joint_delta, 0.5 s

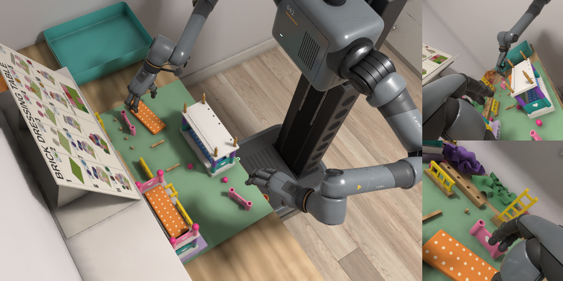R joints 10 54 -37 110 28 -50 35, 550 -240 82, 2 1 -100, 97 25 2, 72, tips 17 3 124, 28 90 125, 6 91 124, -13 40 67. L joints -25 59 26 127 114 -71 -57, 395 308 249, 13 -32 -94, -36 87 -34, 96, tips 17 13 122, 29 -107 123, 6 -107 125, -18 -106 121. Torso joints 707. Base. Camera 859 647 1415, -29 -41 -86, -87 49 6

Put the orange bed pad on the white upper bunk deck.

R506432463421439537505500t500500500i500500500m500500500r500500499 L500500500501500500501500t500500500i500500500m500500500r500500500 B500500500
